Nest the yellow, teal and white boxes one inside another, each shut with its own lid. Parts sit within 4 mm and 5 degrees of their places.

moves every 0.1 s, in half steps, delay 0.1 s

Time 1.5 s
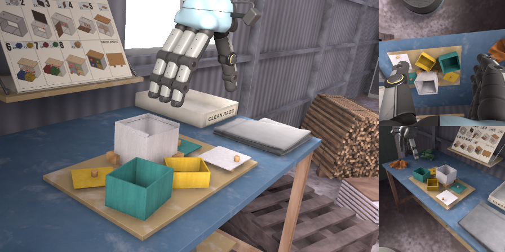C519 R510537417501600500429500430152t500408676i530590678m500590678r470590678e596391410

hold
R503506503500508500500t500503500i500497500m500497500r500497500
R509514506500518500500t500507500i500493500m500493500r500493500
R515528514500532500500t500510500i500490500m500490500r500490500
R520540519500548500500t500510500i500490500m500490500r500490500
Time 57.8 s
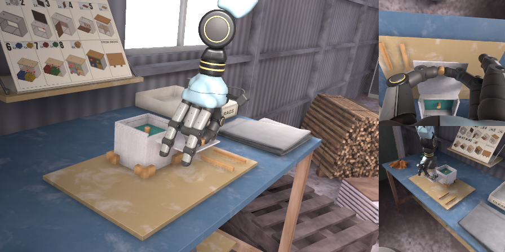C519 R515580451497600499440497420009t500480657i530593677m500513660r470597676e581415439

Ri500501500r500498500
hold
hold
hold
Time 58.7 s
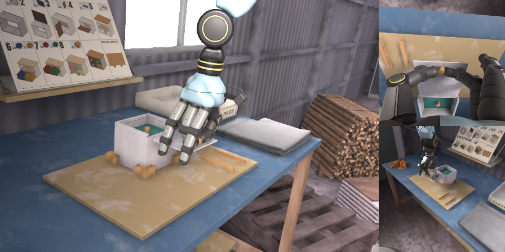C519 R512580453495600500440497420010t500480657i530594677m500513660r470595676e580416438

R488498510502500500500
R490500510
R490500508
hold
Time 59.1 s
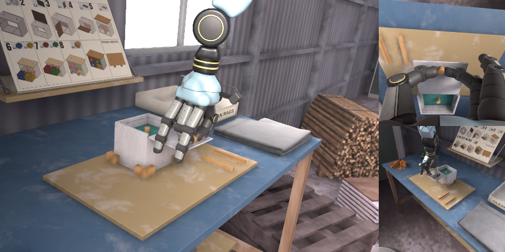C519 R510580455495600501440498420010t500480657i530594677m500513660r470595676e579417439

R498498502
hold
hold
R488500510
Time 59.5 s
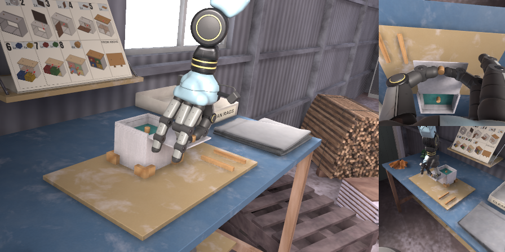C519 R509580455495600501440498420010t500480657i530594677m500513660r470595676e579417439

R473500521
R460500532
R453500537
R448500540
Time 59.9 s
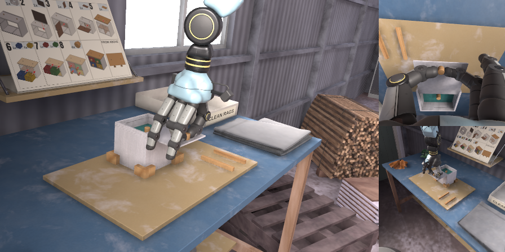C519 R503580460495600501440498420010t500480657i530594677m500513660r470595676e577421442

R446500539
R448500540
R453500537
R463500527
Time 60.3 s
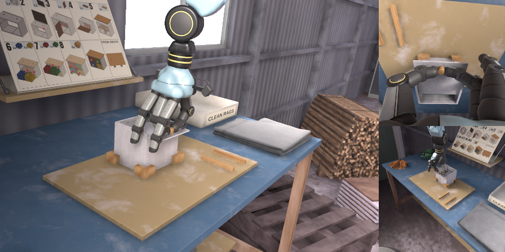C519 R493580468495600501440498420010t500480657i530594677m500513660r470595676e573428446

R476500517
R485498511i500501499m500489494
R488500508m500490495
R495500505
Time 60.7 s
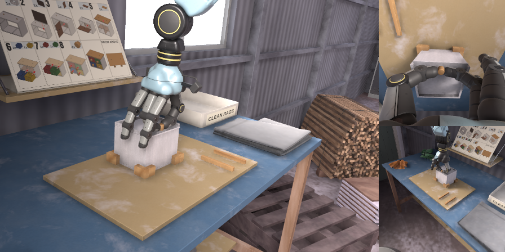C519 R488580471495600501440498420010t500480657i530594677m500513660r470595676e572431447

R498500502
hold
hold
Rt500504498m500493496
Rt500501500m500497499
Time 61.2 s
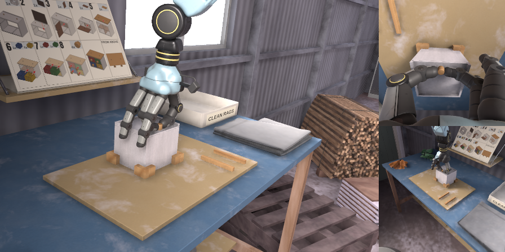C519 R487580472495600501440498420012t500479658i530595676m500514661r470595676e571431447

Rt500499500m500500501
Rm500501500
Rt500499500
Rm500501499
Rt500497499m500503499
Rt500493500i500510495m500509500r500510495
Rt500492500i500517491m500509500r500516491
Rt500496500i500517491m500506500r500517491
